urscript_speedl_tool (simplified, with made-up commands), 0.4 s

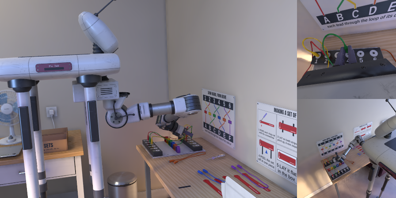R 238 525 1821, 80 50 35, 40 0 -92, 11. Base. Camera 608, -1 16 99, 100 5 0

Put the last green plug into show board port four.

speedl(in_tool([-0.021, -0.002, 0.014, 0.00, 0.00, 0.00]), a=5)
rq_move(254)
set_base([0.000, 0.000, 0.000])
